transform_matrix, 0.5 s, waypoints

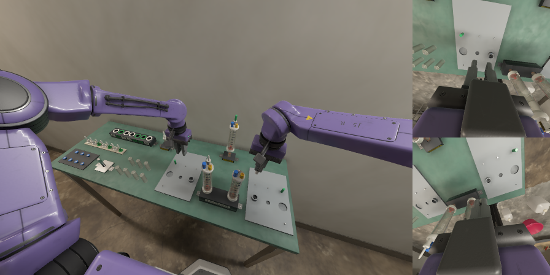R 463 -90 229, 0 0 -100, -22 -98 0, 4. L 502 232 179, 0 0 -100, -10 -99 0, 21. Base. Camera 131 21 644, 71 19 -68, 25 -97 0
right matrix: 0.976 -0.216 0.002 0.463 -0.216 -0.976 -0.002 -0.090 0.002 0.002 -1.000 0.229; gripper: 0.004
left matrix: 0.995 -0.103 -0.003 0.502 -0.103 -0.995 -0.005 0.232 -0.002 0.005 -1.000 0.179; gripper: 0.021
base: 0.000 0.000 0.000

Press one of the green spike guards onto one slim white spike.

right matrix: 0.976 -0.217 -0.002 0.423 -0.217 -0.976 -0.001 -0.025 -0.001 0.002 -1.000 0.291; gripper: 0.000
left matrix: 0.999 -0.050 0.001 0.538 -0.050 -0.999 0.000 0.303 0.001 0.000 -1.000 0.078
